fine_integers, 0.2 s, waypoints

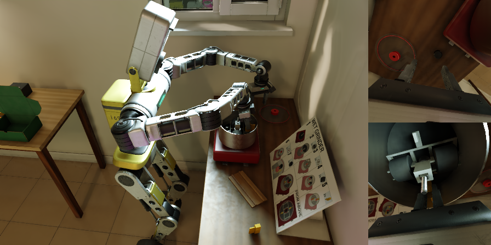R 476 143 162, 26 3 -97, -10 100 0, 13. L 516 343 153, 1 0 -100, -90 -44 -1, 62. Base. Camera 448 -844 1012, -21 73 -65, 97 23 -6
47558,14291,16200,-1382,28786,187,1322,51626,34340,15325,-26604,16617,-81,6204,0,0,0

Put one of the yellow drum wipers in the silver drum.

47558,14297,15668,-1501,28778,205,0,51663,34354,15263,-26604,16618,-81,6204,0,1,1
